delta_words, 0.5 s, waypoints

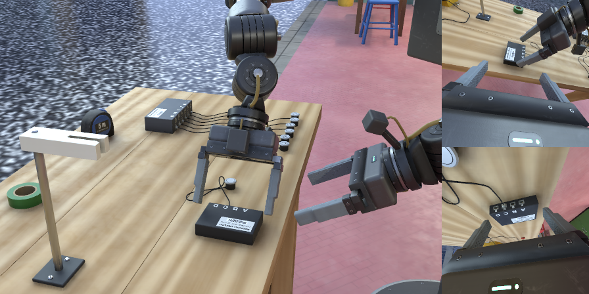R 18 428 704, -18 81 -55, 95 0 -31, 110. L 133 382 645, -83 48 27, 31 0 95, 110. Camera 467, 0 42 91, 100 1 0

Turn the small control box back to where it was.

R left 4 down 16 near 12 tipaway 0 L down 1 near 1 tipaway 0
